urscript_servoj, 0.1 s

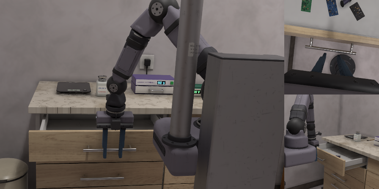R joints -48 36 120 -17 20 64, 336 268 23, 13 0 -99, 0 -100 0, 46. Torso joints 698. Camera -874 419 552, 95 -20 -24, -19 -98 6
servoj([-0.8428, 0.6224, 2.0878, -0.2939, 0.3574, 1.1179])
rq_move(164)
set_torso([0.698])

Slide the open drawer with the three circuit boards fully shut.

servoj([-0.8363, 0.6252, 2.0772, -0.2878, 0.3635, 1.1049])
